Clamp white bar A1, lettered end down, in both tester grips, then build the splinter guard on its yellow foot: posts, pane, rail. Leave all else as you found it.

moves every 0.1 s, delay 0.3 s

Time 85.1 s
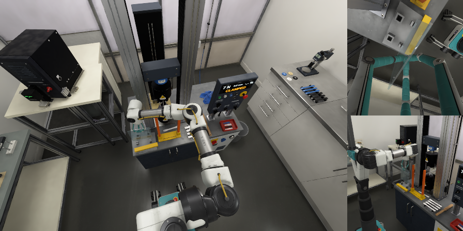C557 R434743369489599494521496402000t500494699i505504698m497504699e528649346 E485557

R504426500
R504425500500499499500e501468493
R505425500e500466491
R505425500e498466490
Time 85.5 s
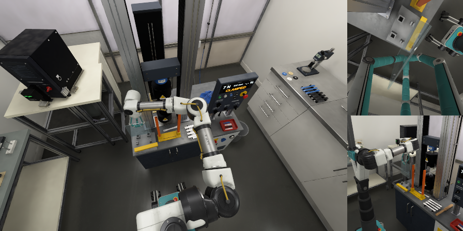C557 R435720370489599495522497402000t500494699i504504698m497504699e531636345 E485557

R505425500500499500500e497467489
R505425501e496469488
R508427502e495470487
R515435503
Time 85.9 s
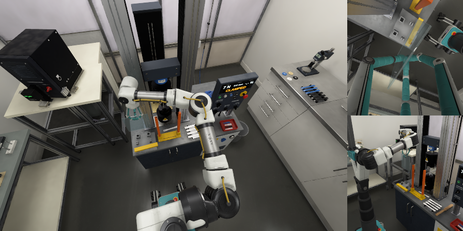C557 R437696371489599495523497403000t500494699i504504698m497504699e531625342 E485557

R525447506
R540465511
R553481515e541495503
R563493518e551500504
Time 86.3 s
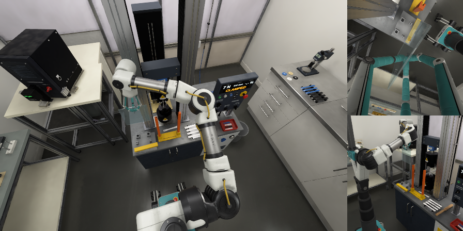C557 R440673372489599494523497403000t500494699i504504698m497504699e532616339 E485557

R567499519t499530486m530475480e554503503
R569501519e555507501
R568502518e552509500
R564504517e548510498
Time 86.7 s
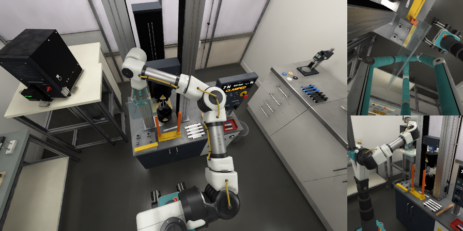C557 R458667378489599494523497403000t500494699i504504698m497504699e548615340 E485557

R557507514e542510497
R543510511
R529512507
R516511503
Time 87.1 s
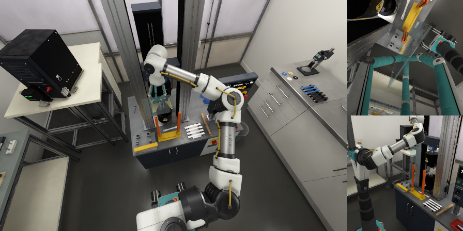C557 R479668385488599494523497403000t500493699i504504698m497504699e564617339 E485557

R507510500501500499500t499530486i468478481
R501507499
R499504498
hold
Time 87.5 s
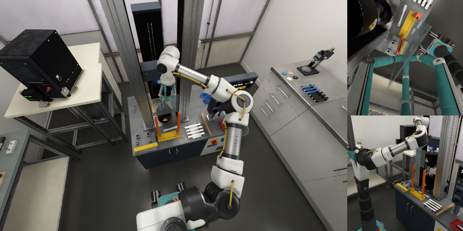C557 R489672388489599494523497403000t500493699i504504698m497504699e570620339 E485557

hold
R500499498
hold
Rt499530486i469478481
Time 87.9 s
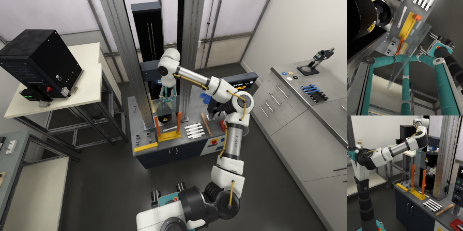C557 R489674388489599495523498403000t500493699i504504698m497504699e570621339 E485557

Rt499530485
R499498498500499500500t499530485
R499499498t499530485i469479481
R499500499500498501500t499530486
R499501499t499530486
R499502499t499530486
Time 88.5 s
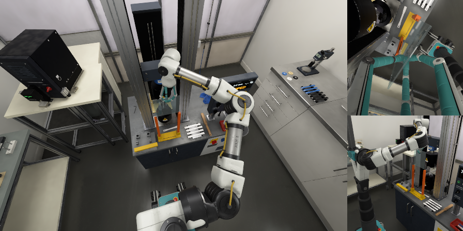C557 R490674388489599495524498403000t500493698i504504698m497504699e571621339 E485557

R499503498500500500500t499530486
R499504498t499530486
R499504498t499530486i470479482
R499503498t499530486
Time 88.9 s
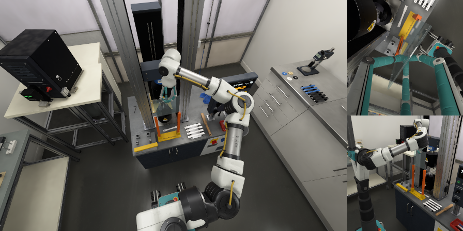C557 R489675388488599495525498403000t500494698i504504698m497504699e571622339 E485557

Rt499530486
Rt499530486
Rt499530486
Rt499530486
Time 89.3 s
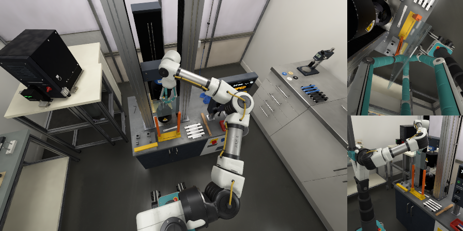C557 R489677388489599494525497403000t500494698i504504698m497504699e571623339 E485557

Rt499530486
Rt499530486
R499501498t499530486
R499505498t499530486
R500514498t499530486
R500522499t498530486i471479482e505510502
R499532499t498530486e506514503
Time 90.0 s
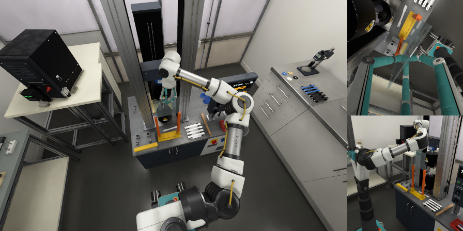C557 R489678388489599494525497403000t500494698i504504698m497504699e572623340 E485557

R499538499t498530486e506517504
R499543498t498530486e508520504
R500545498t498530486e508521504
R500546498t498530486e507522504
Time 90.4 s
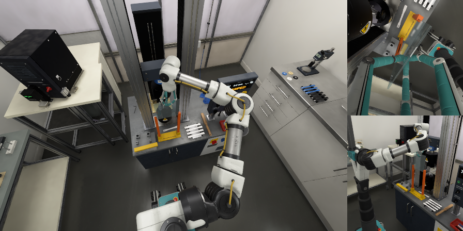C557 R489687388489599494525497403000t500494698i505504698m497504699e573627340 E485557

R499547498t498530486e504523505
R499547498t498530486i471479483e505524504
R499546498t498530486e503522504
R500543498t498530486e503519503
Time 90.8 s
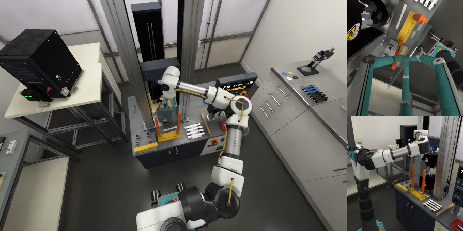C557 R489703388489599494525497403000t500494698i505504698m497504699e575633342 E485557

R499536498t498530486
R499527499t498530486
R499519498t498530486
R499511498t498530486
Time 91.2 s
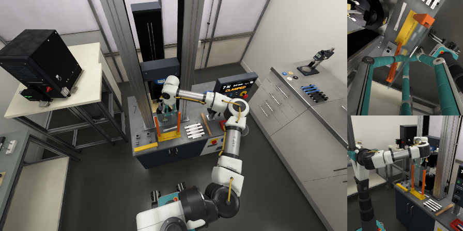C557 R489718388489599494525497403000t500494698i505504698m497504699e576640343 E485557

R499506498t498530486i472479483
Rt498531486
Rt498531486
Rt498530485
